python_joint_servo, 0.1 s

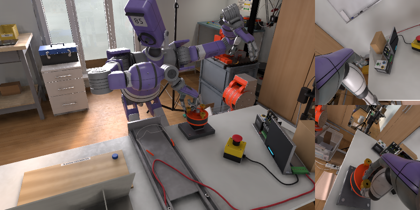R joints 134 34 -90 120 90 -55 17, 424 44 133, 0 -1 -100, 30 95 -1, 19, tips 15 30 124, 24 63 125, 6 64 125, -10 40 63. L joints 153 82 -63 119 89 -115 51, 380 372 335, 0 0 -100, -94 -34 0, 96, tips 15 12 123, 21 -106 124, 4 -106 125, -13 -107 122. Torso joints 296. Base. Camera 1212 -469 688, -79 35 -50, 41 91 -1
right.servo_j([2.347, 0.595, -1.576, 2.097, 1.567, -0.962, 0.292])
right.gripper.move(0.019)
right.move_thumb(0.015, 0.030, 0.124)
right.move_index(0.024, 0.063, 0.125)
right.move_middle(0.006, 0.064, 0.125)
right.move_ring(-0.010, 0.040, 0.063)
left.servo_j([2.670, 1.431, -1.095, 2.081, 1.560, -2.011, 0.888])
left.gripper.move(0.096)
left.move_thumb(0.015, 0.012, 0.123)
left.move_index(0.021, -0.106, 0.124)
left.move_middle(0.004, -0.106, 0.125)
left.move_ring(-0.013, -0.107, 0.122)
torso.move(0.296)
base.move(0.000, 0.000, 0.000)

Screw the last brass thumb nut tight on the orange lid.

right.servo_j([2.446, 0.552, -1.649, 2.220, 1.273, -1.068, 0.960])
right.gripper.move(0.004)
right.move_thumb(0.017, 0.043, 0.120)
right.move_index(0.023, 0.058, 0.124)
right.move_middle(0.006, 0.058, 0.123)
right.move_ring(-0.010, 0.041, 0.061)
left.servo_j([2.672, 1.429, -1.094, 2.078, 1.559, -2.013, 0.887])
torso.move(0.295)
